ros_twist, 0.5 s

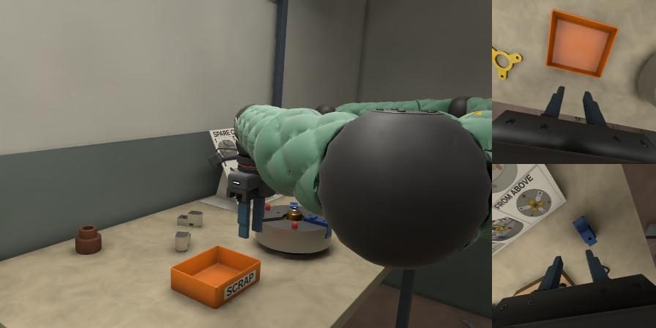R 876 -391 115, 0 1 -100, -33 -94 -1, 44. L 650 402 151, 0 0 -100, 1 -100 0, 36. Base. Camera 208 1048 451, 57 -80 -21, -81 -59 5

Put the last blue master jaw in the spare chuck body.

right_twist: {linear: {x: 0.022, y: -0.074, z: -0.040}, angular: {x: 0.00, y: -0.01, z: 0.66}}
right_gripper: {position: 0.043}
left_twist: {linear: {x: 0.000, y: -0.002, z: 0.001}, angular: {x: 0.00, y: 0.00, z: 0.00}}
left_gripper: {position: 0.036}
cmd_vel: {linear: {x: 0.000, y: 0.000}, angular: {z: 0.000}}
